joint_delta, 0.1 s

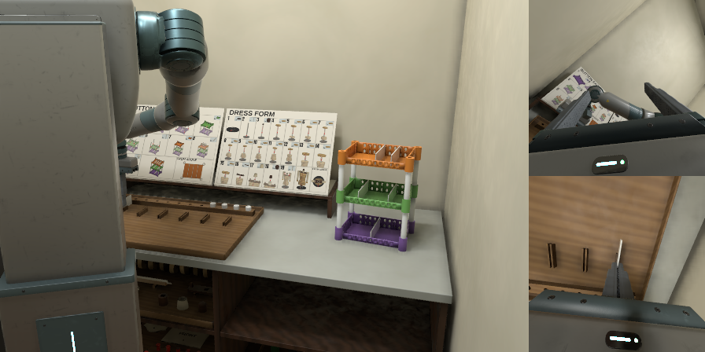R joints 62 8 -86 53 -112 73 77, 693 -48 41, 0 0 -100, 49 87 0, 2. L joints -8 21 -24 121 -17 9 91, 525 69 347, 75 -56 37, -57 -25 78, 128. Torso joints 832. Base. Camera -1023 -166 624, 93 -22 -28, -23 -97 0

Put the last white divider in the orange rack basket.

R525532506575509539533498 B500500500
